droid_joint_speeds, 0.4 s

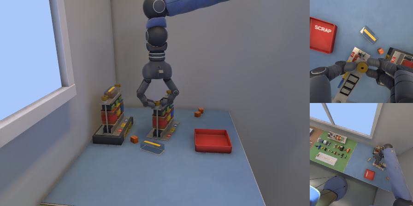R joints 84 62 -99 90 -76 -3 99, 745 -557 993, 0 1 -100, 95 31 0, 24, tips 0 -24 159, 15 23 160, -15 22 160. Torso joints 893. Base. Camera 562 317 1322, 20 -92 -34, -98 -21 -1

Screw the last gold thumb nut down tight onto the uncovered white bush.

[0.16, -0.01, -0.21, 0.02, 0.07, 0.05, -1.80, 0.84, 0.000, 0.000, 0.000, 0.000, 0.000, 0.000, 0.000, 0.000, 0.000, -0.014, 0.000, 0.000, 0.000]
